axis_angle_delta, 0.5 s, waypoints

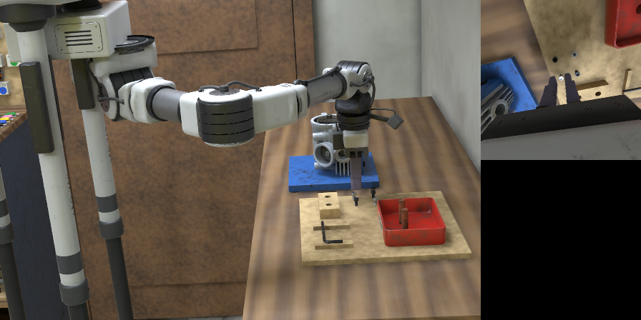R 696 4 52, 0 0 -100, 1 -100 0, 16. Base. Camera 628 -1573 657, -10 94 -32, 99 8 -8

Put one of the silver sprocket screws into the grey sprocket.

position: 0.0 0.1 -1.8; rotation: 0.79 -0.37 -0.50 0.5
